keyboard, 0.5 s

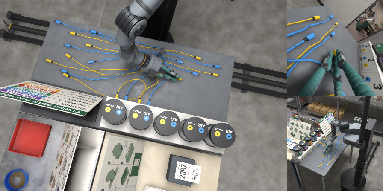R 207 1037 315, 84 49 -25, 47 -87 -14, 15. Base. Camera 1058, 3 98 20, 100 -3 0

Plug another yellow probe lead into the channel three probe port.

> a3 r46 s6 i1 e8 j1 x15
